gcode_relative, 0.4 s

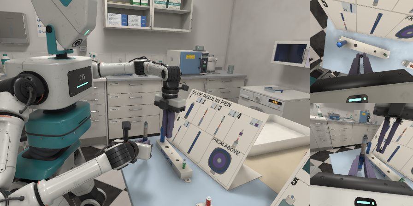R 421 -47 91, 16 93 -32, 98 -17 0, 19. L 512 -1 116, 0 0 -100, 78 -62 0, 12. Base. Camera 521 -762 489, -9 95 -30, 99 10 4

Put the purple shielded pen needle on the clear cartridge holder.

T1 G91 G1 X0.0 Y0.0 Z0.0 A0.0 B0.0 C0.0 S0.0
T2 G91 G1 X-41.0 Y-16.9 Z74.3 A-0.5 B0.2 C8.8 S7.5
